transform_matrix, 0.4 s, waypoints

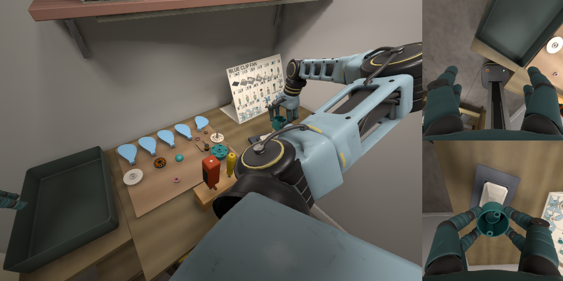R 93 -708 961, 2 -2 -100, 88 -47 3, 33, tips 20 -24 129, 19 25 130, -19 25 130, -19 -24 130. L 509 50 1080, 0 0 -100, 0 -100 0, 112, tips 19 66 131, 19 -66 131, -19 -66 131, -19 66 131. Base. Head -62 45. Camera 90 -69 1401, 33 -63 -71, -88 -47 0
right matrix: 0.466 0.884 0.020 0.093 0.885 -0.466 -0.018 -0.708 -0.007 0.026 -1.000 0.961; gripper: 0.033; thumb: 0.020 -0.024 0.129; index: 0.019 0.025 0.130; middle: -0.019 0.025 0.130; ring: -0.019 -0.024 0.130
left matrix: 1.000 0.000 -0.001 0.509 0.000 -1.000 -0.001 0.050 -0.001 0.001 -1.000 1.080; gripper: 0.112; thumb: 0.019 0.066 0.131; index: 0.019 -0.066 0.131; middle: -0.019 -0.066 0.131; ring: -0.019 0.066 0.131
base: 0.000 0.000 0.000
head: -1.081 0.784

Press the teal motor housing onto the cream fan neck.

right matrix: 0.464 0.885 0.016 0.094 0.886 -0.464 -0.008 -0.707 0.000 0.018 -1.000 0.943; gripper: 0.019; thumb: 0.019 0.008 0.113; index: 0.019 -0.023 0.098; middle: -0.019 -0.023 0.098; ring: -0.018 0.023 0.098
left matrix: 1.000 0.000 0.000 0.509 0.000 -1.000 0.003 0.049 0.000 -0.003 -1.000 1.080
